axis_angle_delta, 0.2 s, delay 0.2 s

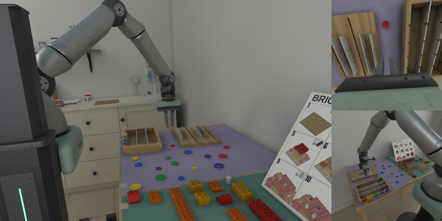R 308 -476 75, 0 0 -100, 8 100 0, 15. Base. Camera -727 -252 369, 96 -19 -21, -21 -98 -6

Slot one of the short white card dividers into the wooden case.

position: 0.2 -4.2 -1.0; rotation: -0.96 -0.27 -0.09 0.3
base: 0.0 0.0 0.0
